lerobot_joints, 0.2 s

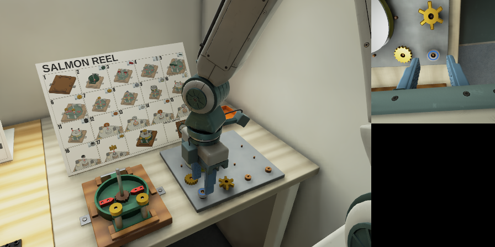R joints 22 27 27 135 -30 24 -59, 410 15 842, -1 0 -100, -100 1 1, 43. Torso joints 498. Base. Camera 53 256 1268, 74 -41 -53, -49 -87 -1
{"j1.pos": 21.5, "j2.pos": 26.8, "j3.pos": 27.0, "j4.pos": 134.7, "j5.pos": -29.5, "j6.pos": 24.3, "j7.pos": -58.8, "grip.pos": 39, "t1.pos": 497.6, "forward.pos": 0.0, "left.pos": 0.0, "turn_left.pos": 0.0}

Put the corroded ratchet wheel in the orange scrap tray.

{"j1.pos": 26.1, "j2.pos": 21.3, "j3.pos": 34.2, "j4.pos": 132.5, "j5.pos": -22.2, "j6.pos": 32.0, "j7.pos": -63.7, "grip.pos": 39, "t1.pos": 497.6, "forward.pos": 0.0, "left.pos": 0.0, "turn_left.pos": 0.0}
